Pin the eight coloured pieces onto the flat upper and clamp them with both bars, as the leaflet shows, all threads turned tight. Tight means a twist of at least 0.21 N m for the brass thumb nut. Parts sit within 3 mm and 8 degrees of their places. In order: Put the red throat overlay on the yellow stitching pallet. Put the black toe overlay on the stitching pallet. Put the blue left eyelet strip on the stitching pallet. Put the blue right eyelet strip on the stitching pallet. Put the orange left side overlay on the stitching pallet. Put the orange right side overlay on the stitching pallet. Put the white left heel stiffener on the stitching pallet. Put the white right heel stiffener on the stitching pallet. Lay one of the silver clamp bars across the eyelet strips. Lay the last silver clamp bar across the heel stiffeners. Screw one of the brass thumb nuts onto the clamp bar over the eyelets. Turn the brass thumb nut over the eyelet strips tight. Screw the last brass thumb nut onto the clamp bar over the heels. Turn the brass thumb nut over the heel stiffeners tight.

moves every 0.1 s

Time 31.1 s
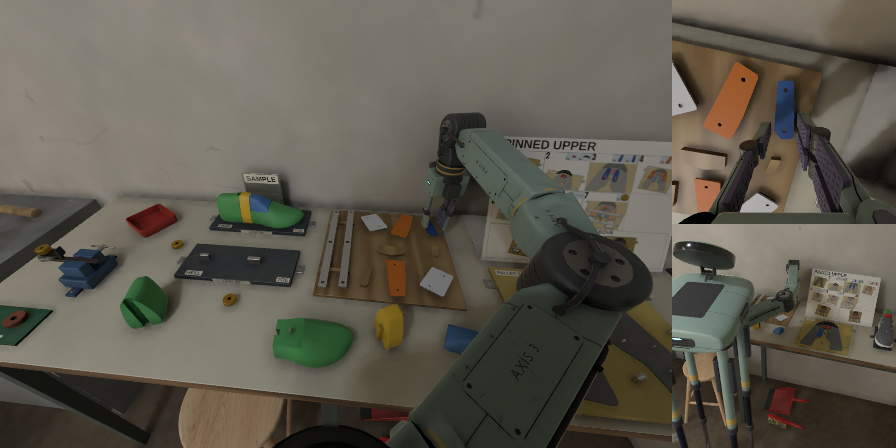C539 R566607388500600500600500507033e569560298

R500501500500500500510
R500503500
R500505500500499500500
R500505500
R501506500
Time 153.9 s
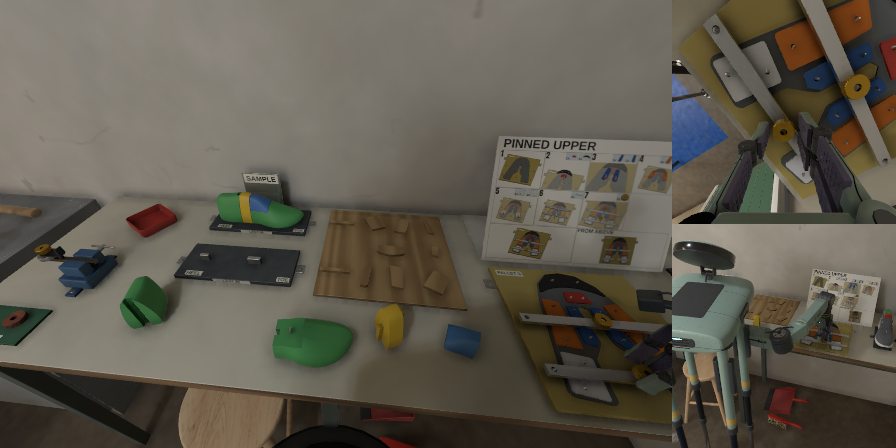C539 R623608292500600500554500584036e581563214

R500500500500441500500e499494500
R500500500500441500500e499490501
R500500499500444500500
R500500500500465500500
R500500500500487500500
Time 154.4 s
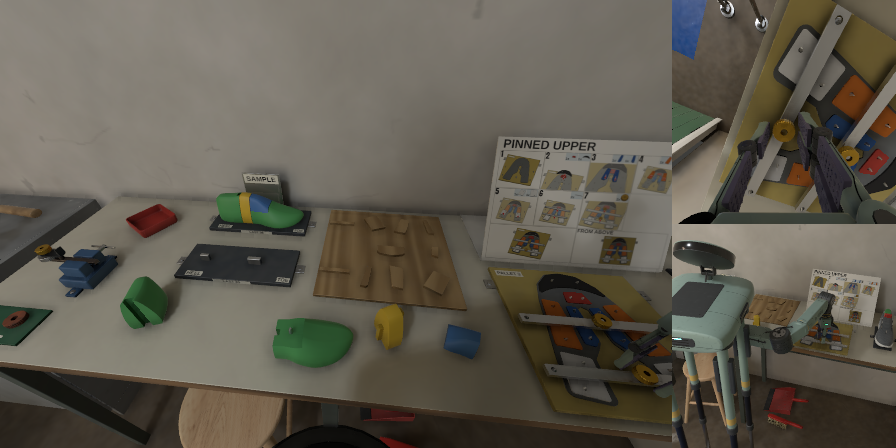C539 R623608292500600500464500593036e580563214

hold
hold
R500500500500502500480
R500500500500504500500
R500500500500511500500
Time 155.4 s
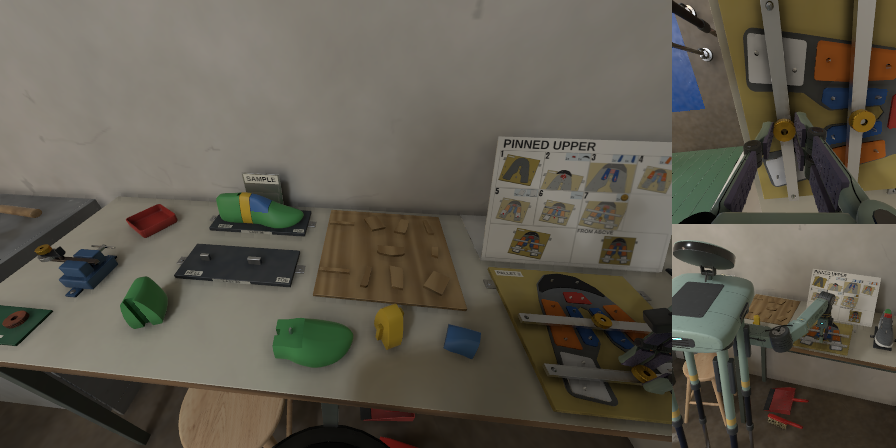C539 R623608292500600500532500595026e580560214

R500500501500559500500
R500500501500558500500
R500500501500558500500
R500500501500559500500
R500500501500559500500
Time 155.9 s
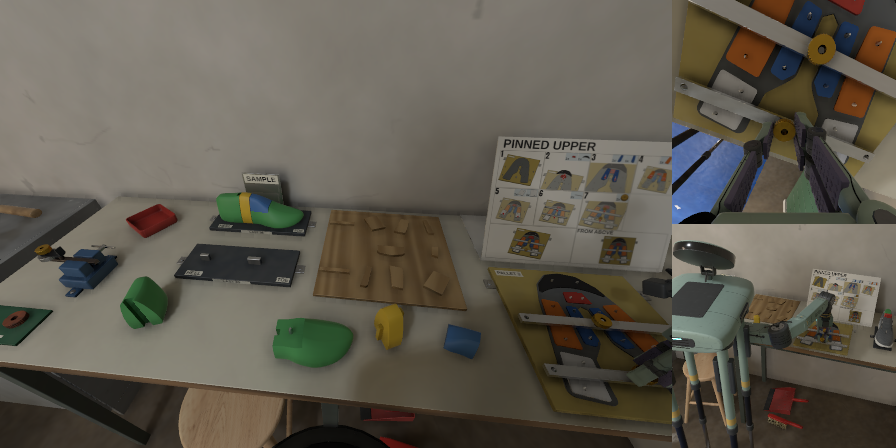C539 R623608292500600500598500519026e579555214

R500500501500559500500
R500500501500559500500
R500500500500560500500
R500500500500558500500
R500500500500558500500e498494501
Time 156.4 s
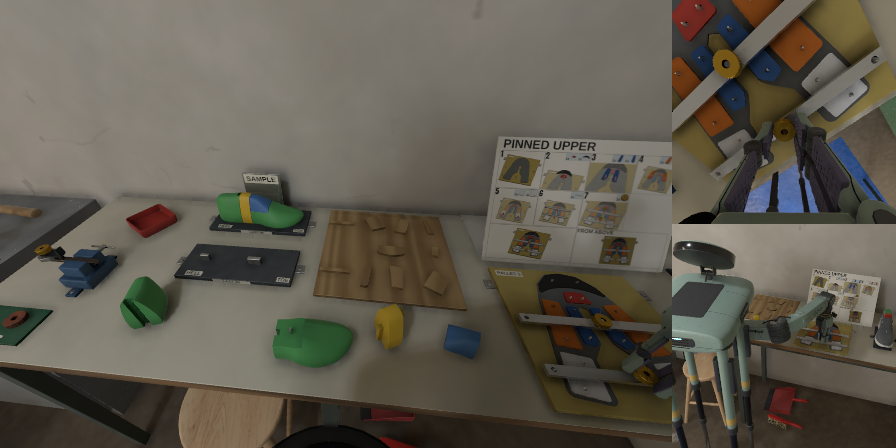C539 R623608292500600500563500423026e577549215

R500500500500558500500e500499500
R500500500500558500500
R500501500500558500500e500500500
R500501500500559500500e501503500
R500501500500558500500
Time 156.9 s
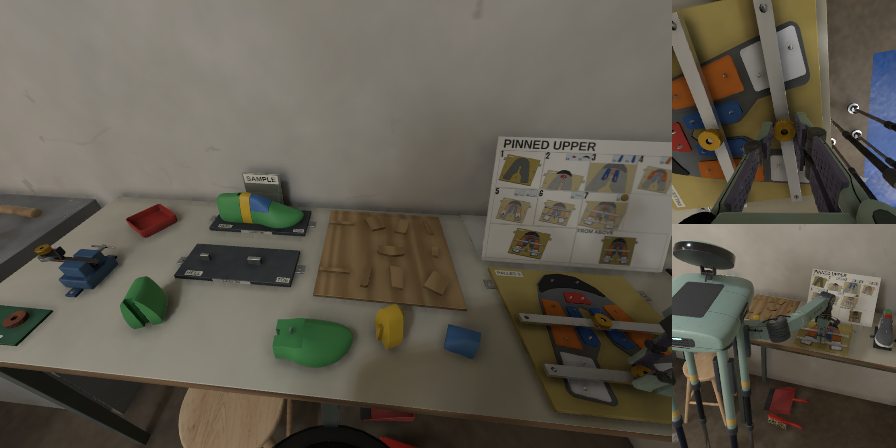C539 R623609293500600500464500407026e577549215

R500501500500558500500e500499500
R500501500500558500500e501503500
R500501500500559500500
R500501500500558500500e501503500
R500501500500555500500e502505500
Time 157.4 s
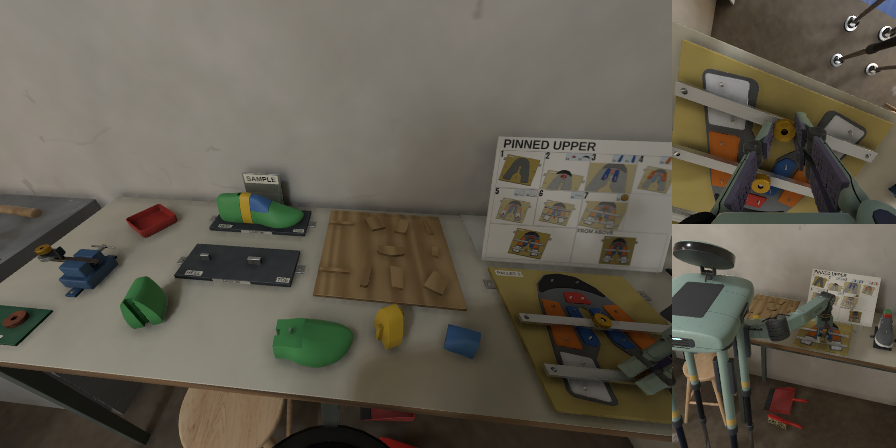C539 R624609292500600500401500484026e577548215

R500501500500536500500
R500500500500513500500
hold
hold
R500500501500498500510
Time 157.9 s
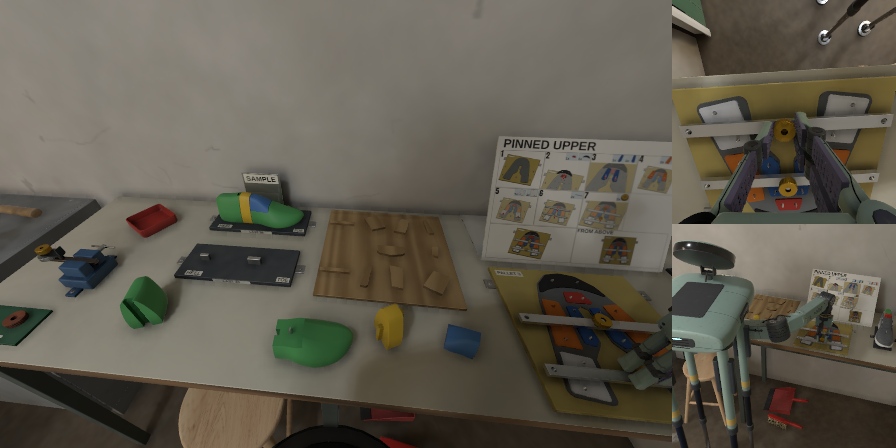C539 R624608292500600500401500516026e577548215

R500500501500496500509
R500500500500489500500
R500500499500480500500
R500500500500465500500
R500500500500451500500
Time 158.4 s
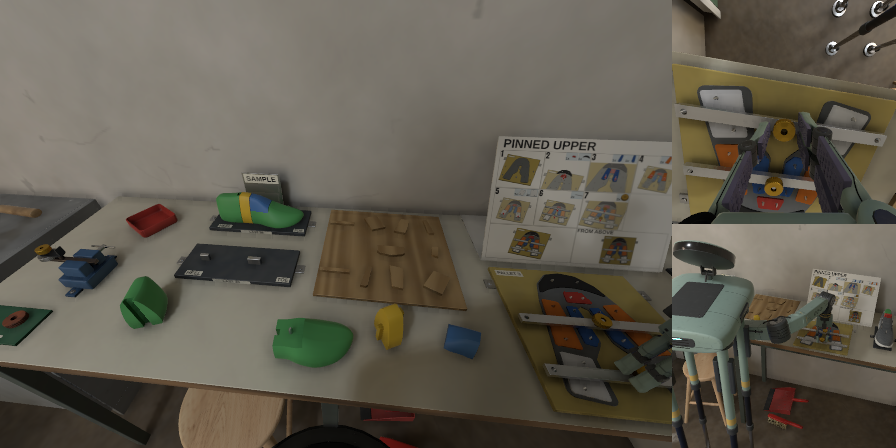C539 R623609292500600500401500486035e577550215

R500500500500443500500
R500501500500441500500
R500500500500442500500
R500500501500441500500
R500500500500442500500
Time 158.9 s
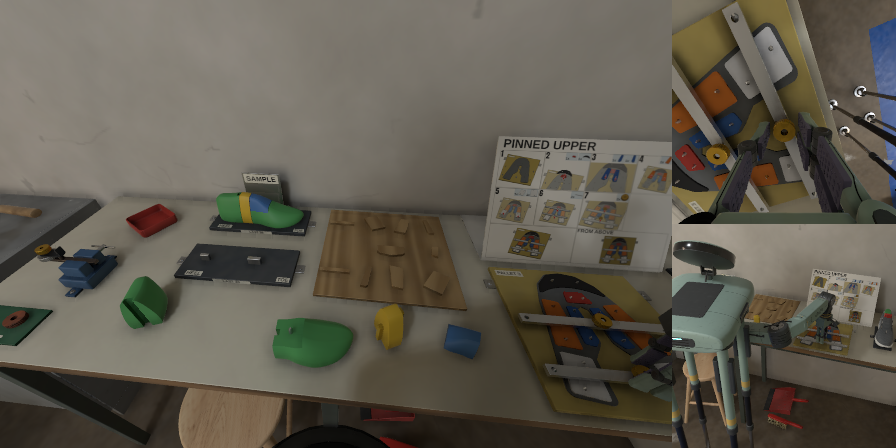C539 R624609292500600500462500408035e579556214

R499500500500441500500
R500500500500441500500
R500500500500441500500e503512500
R500501500500440500500
R500500500500442500500
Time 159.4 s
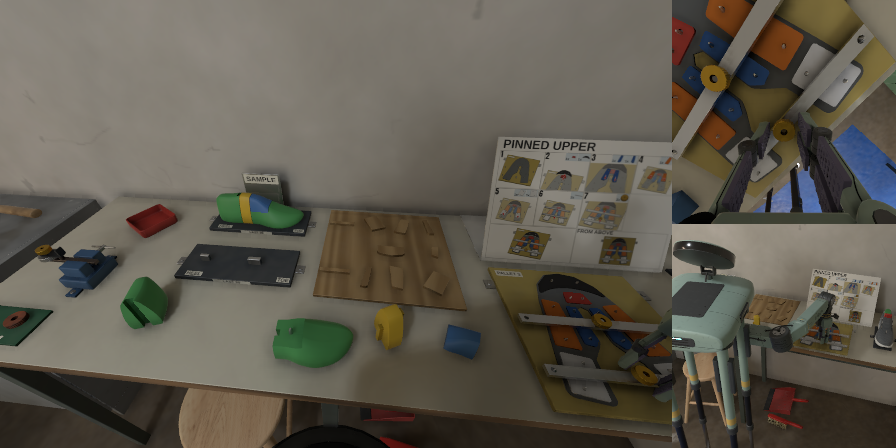C539 R623609292500600500563500423035e580562214

R499500501500442500500
R500500500500441500500
R500500500500441500500
R500500500500442500500e499495500
R500500500500442500500
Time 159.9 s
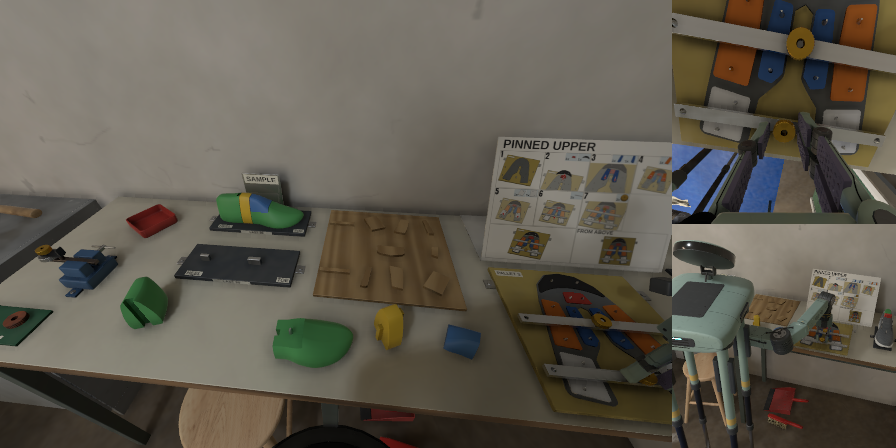C539 R623609293500600500599500516035e580563215

R500500499500441500500
R500500500500441500500
R500500500500442500500
R500500500500442500500e500501500
R500500500500442500500e498491499
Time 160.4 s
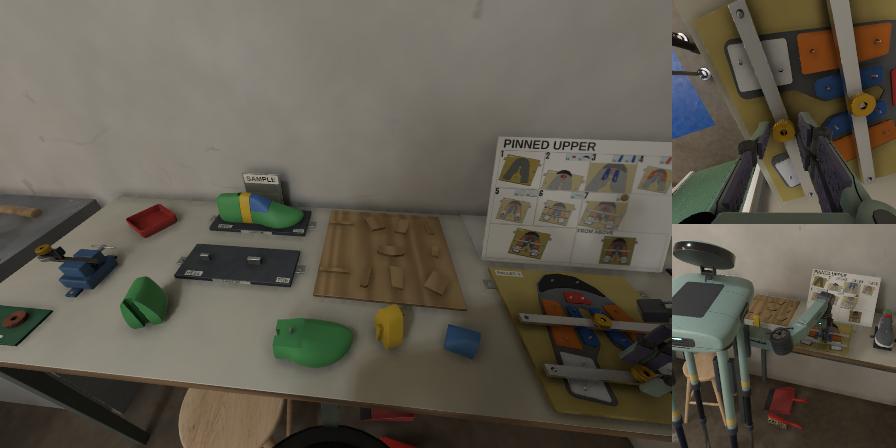C539 R623609292500600500534500594035e581564214

R500500500500441500500
R500500500500445500500
R500501500500464500500
hold
R500500500500498500500
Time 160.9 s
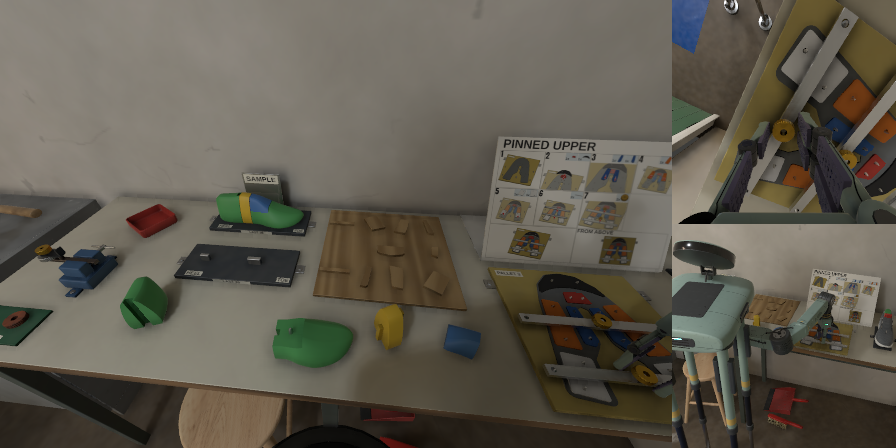C539 R623609292500600500461500592035e581564214

hold
hold
R500500500500502500480
R500500500500505500500
R500500500500511500500
R500500500500519500500
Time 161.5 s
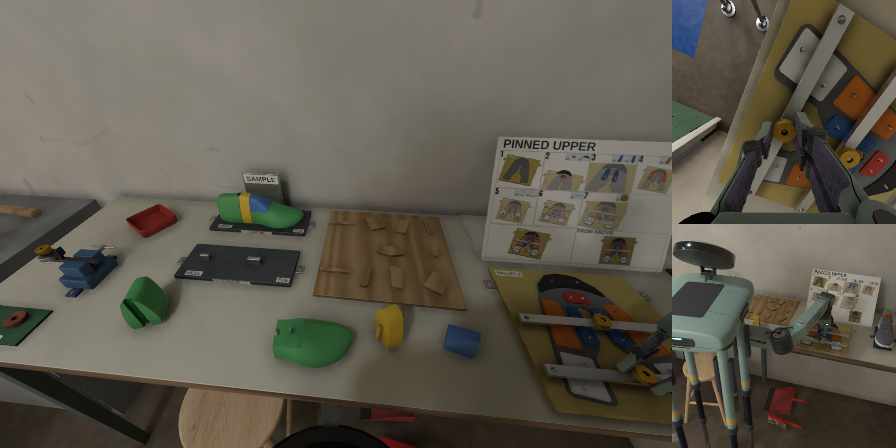C539 R623609292500600500469500595027e580564214

R500500501500535500500
R500500501500549500500
R500500501500558500500
R500500501500560500500
R500500501500559500500
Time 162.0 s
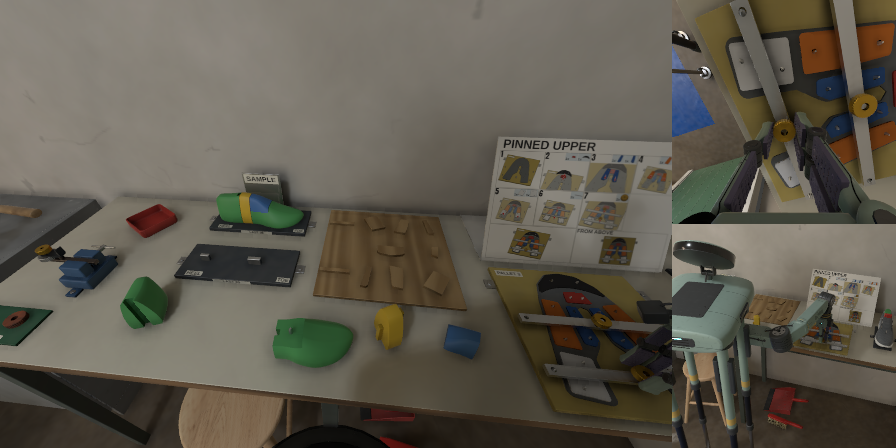C539 R623609292500600500552500586026e580561214

R500500501500558500500e497487500
R500500501500558500500
R500500501500559500500
R500500501500559500500
R500500501500559500500
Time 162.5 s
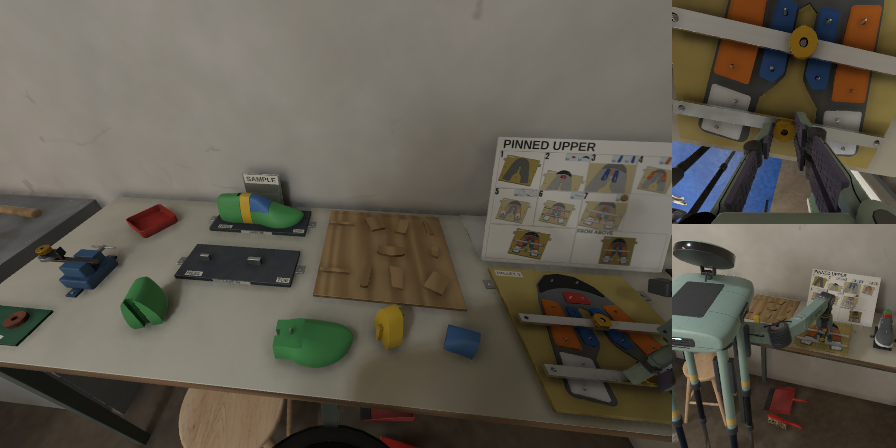C539 R623609292500600500600500498026e578555214

R500500501500559500500
R500500500500559500500
R500500500500558500500
R500500500500559500500
R500500500500558500500e499497501
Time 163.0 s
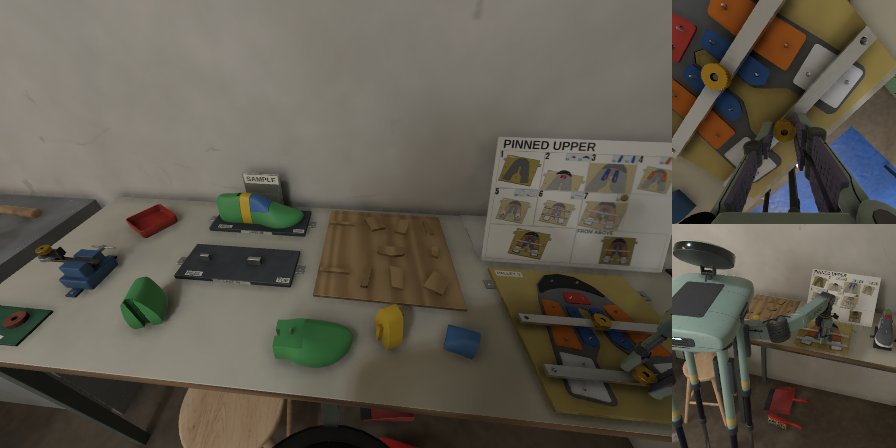C539 R623609292500600500548500412026e577549215

R500500500500560500500e500501500
R500500500500559500500e500499501
R500500500500559500500e501503500
R500500500500558500500
R500500500500558500500e499495501
